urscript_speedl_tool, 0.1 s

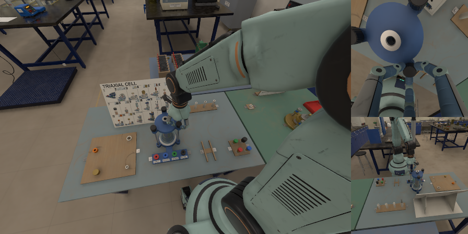R 16 488 298, 0 100 -1, 97 1 26, 23, tips 0 -19 147, 17 10 146, -18 10 147. Base. Camera 718, 0 82 57, 100 0 0

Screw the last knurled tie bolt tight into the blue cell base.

speedl(in_tool([0.000, 0.000, 0.000, 0.01, -0.01, 2.21]), a=5)
rq_move(240)
set_thumb([0.000, 0.000, 0.000])
set_index([0.000, 0.000, 0.000])
set_middle([0.000, 0.000, 0.000])
set_base([0.000, 0.000, 0.00])
